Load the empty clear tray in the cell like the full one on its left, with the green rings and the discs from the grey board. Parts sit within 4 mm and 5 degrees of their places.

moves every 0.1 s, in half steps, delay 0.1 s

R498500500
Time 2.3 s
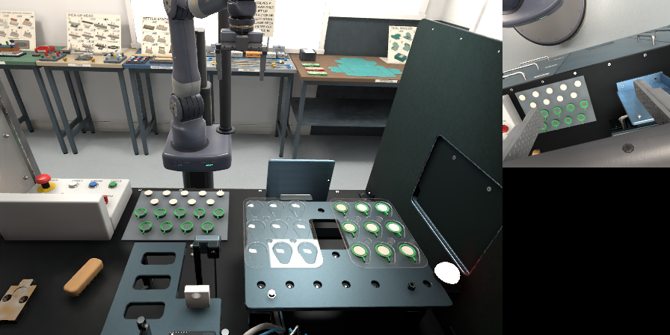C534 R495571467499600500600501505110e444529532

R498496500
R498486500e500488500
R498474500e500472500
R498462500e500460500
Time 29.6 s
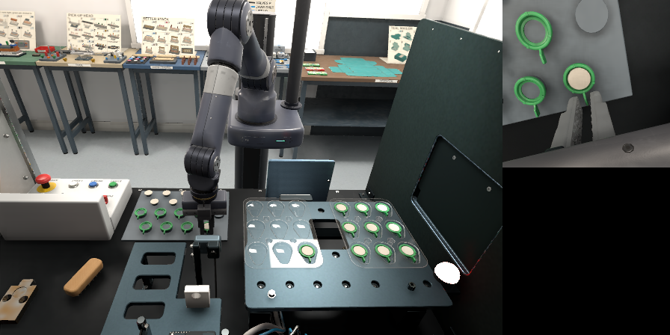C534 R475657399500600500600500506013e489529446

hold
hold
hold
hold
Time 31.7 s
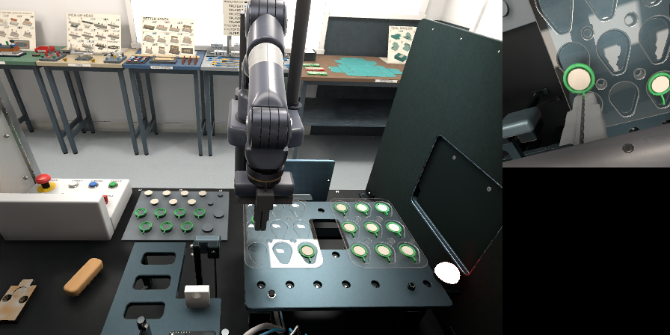C534 R512618361499600501600501503001e512532441

R555504448
R538502463
R519500481
hold
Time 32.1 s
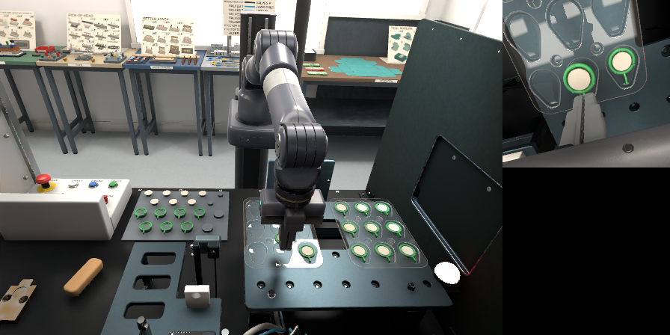C534 R521619352499600501600501503001e516544435

hold
hold
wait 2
R498496502
hold
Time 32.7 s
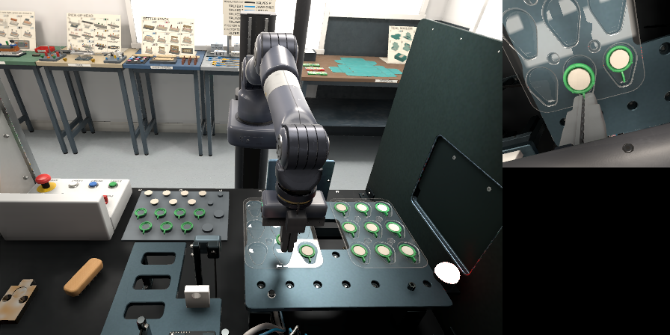C534 R520619352500600500600500503001e516544435

hold
hold
R498514502500502500500
R498530502
R498534502
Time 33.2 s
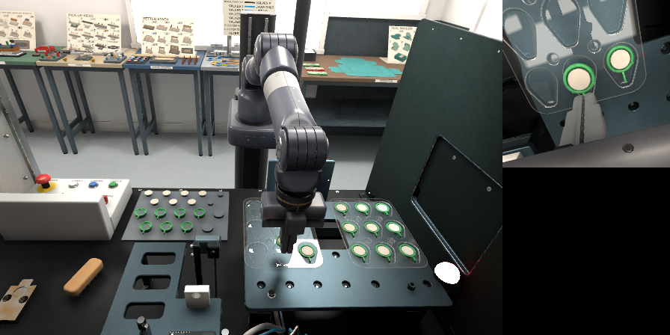C534 R520621352500600500600500502001e516545435

R498528502
R498520502
R498510502
R498504502
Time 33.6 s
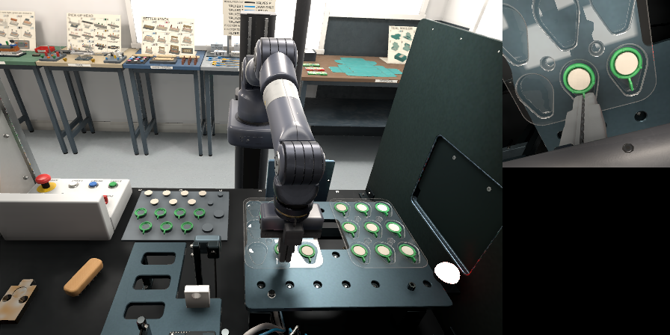C534 R520626352499600500600501502001e516547434

hold
hold
hold
R500496502498500498512
hold
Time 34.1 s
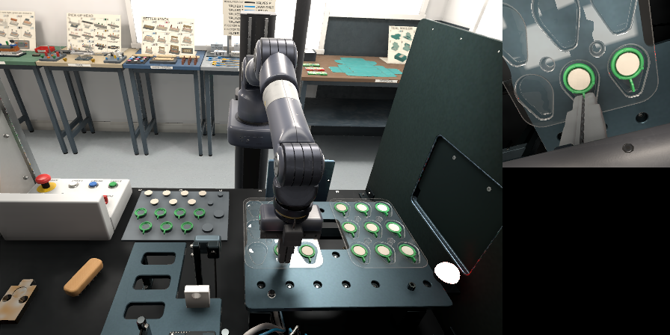C534 R520627352500600500600500502004e516547434

R498496502
hold
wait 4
R493480513500500500522
R484464527
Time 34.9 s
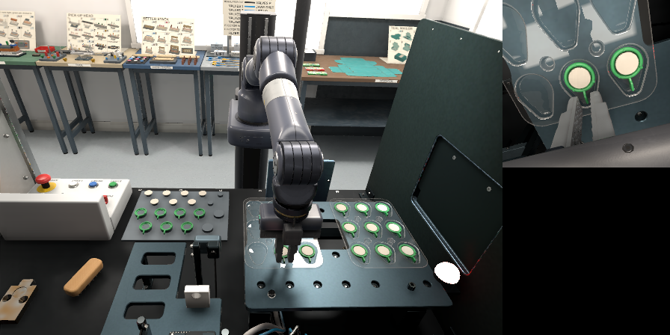C534 R520626352500600500600500502014e516545435

R468462554
R451474581
R444486596
R440496598
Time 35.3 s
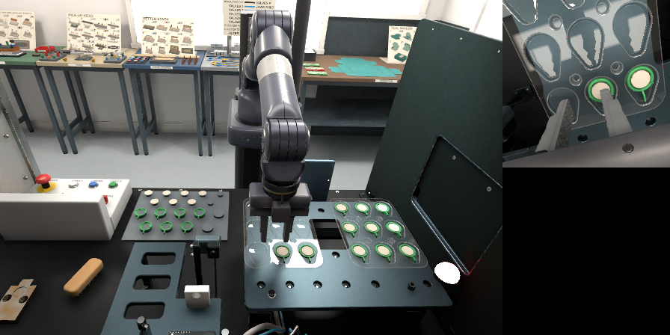C534 R514620363500600499600500502035e512530442

R442500598
R440500598
R440500600
R442502598
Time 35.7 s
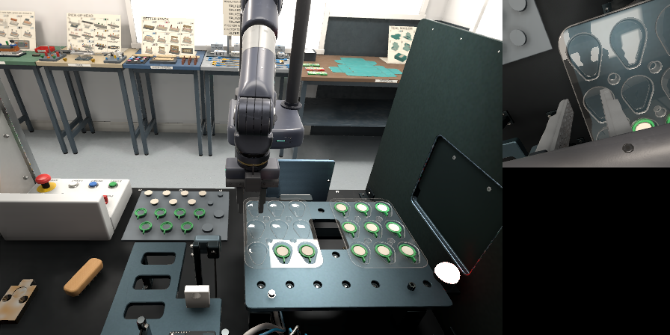C534 R501620384500600499600500502035e506515455

R442508598
R440516596
R442528594
R446538592
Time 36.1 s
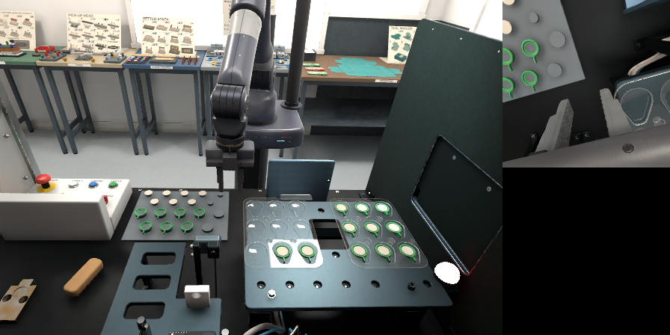C534 R487623407501600499600499502035e499505468

R448546590
R448554586
R449558584
R451560581502500502500
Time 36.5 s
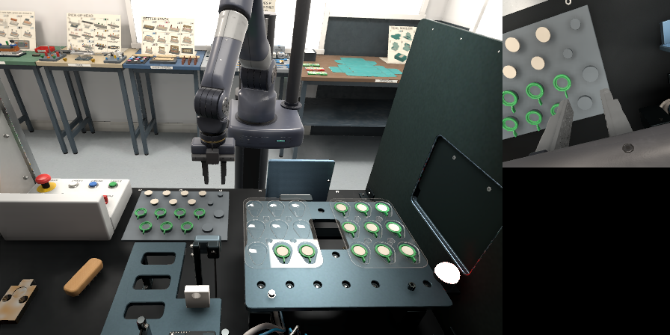C534 R476633426501600499600499502035e492505471

R453566577
R458570569
R471564548
R486552527
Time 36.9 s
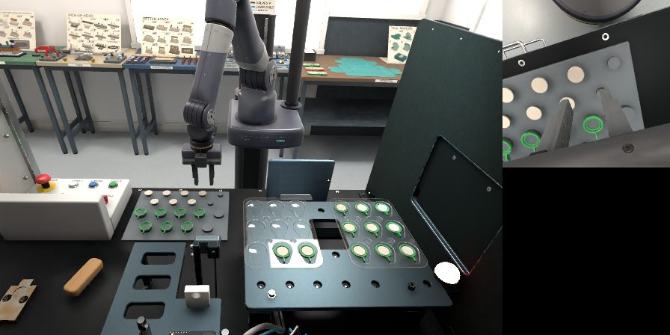C534 R467648442500600500600500502035e481511467

R495528510
R498508502
hold
hold
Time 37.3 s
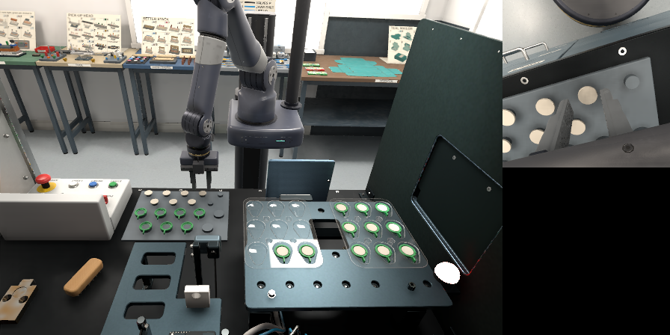C534 R466653444500600500600500502035e479514465

hold
hold
hold
R502500500
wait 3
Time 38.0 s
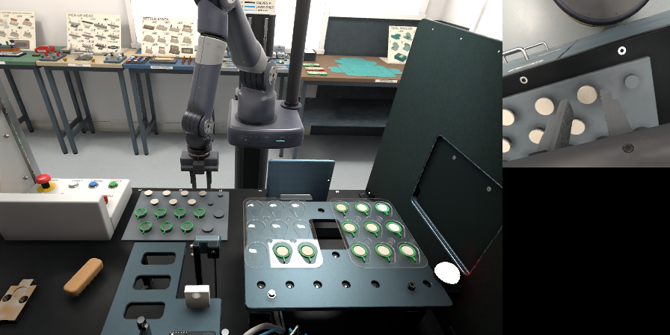C534 R466653443500600500600500502035e479514465

R500512500
R502522500
R502522500
R500516502
hold
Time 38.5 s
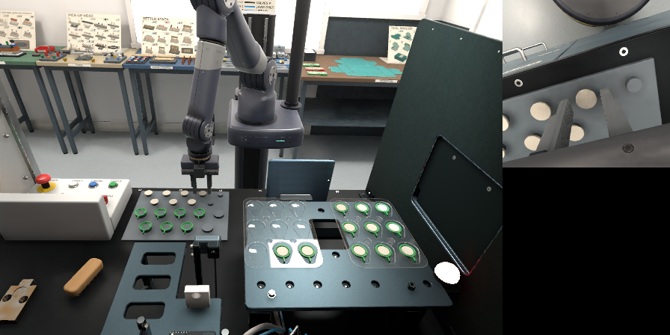C534 R466657443500600500600500502035e478516462

hold
hold
R502500502500500500487
hold
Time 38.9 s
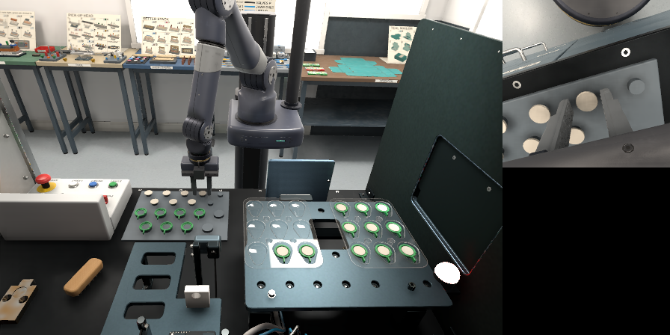C534 R466658443500600500600500502035e477517461

hold
hold
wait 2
R500486494
R501474482
